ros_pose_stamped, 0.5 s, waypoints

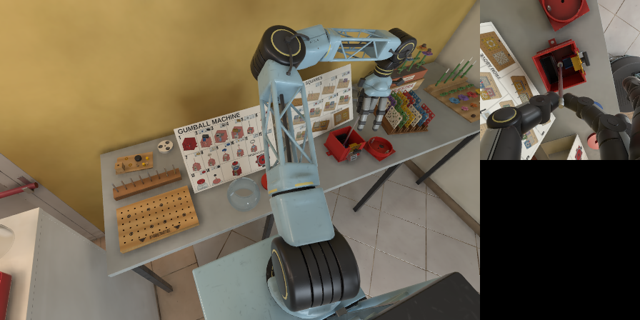R 523 -590 257, 0 1 -100, -92 39 0, 1, tips 0 -12 175, 30 95 176, 0 12 178, -30 96 176. Base. Camera 10 175 920, 56 -23 -80, -38 -92 0
pose: {position: {x: 0.5227, y: -0.5902, z: 0.2574}, orientation: {x: -0.550, y: 0.835, z: 0.003, w: 0.002}}
gripper: {position: 0.0007}
thumb: {thumb_x: 0.0000, thumb_y: -0.0121, thumb_z: 0.1751}
index: {index_x: 0.0303, index_y: 0.0950, index_z: 0.1764}
middle: {middle_x: 0.0000, middle_y: 0.0119, middle_z: 0.1775}
ring: {ring_x: -0.0303, ring_y: 0.0961, ring_z: 0.1761}
base: {forward: 0.0000, left: 0.0000, turn_left: 0.000}

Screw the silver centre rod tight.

pose: {position: {x: 0.5207, y: -0.5929, z: 0.2571}, orientation: {x: -0.316, y: 0.949, z: 0.003, w: 0.004}}
gripper: {position: 0.0000}
thumb: {thumb_x: 0.0000, thumb_y: 0.0030, thumb_z: 0.1681}
index: {index_x: 0.0303, index_y: 0.0946, index_z: 0.1765}
middle: {middle_x: 0.0000, middle_y: -0.0123, middle_z: 0.1652}
ring: {ring_x: -0.0303, ring_y: 0.0957, ring_z: 0.1762}
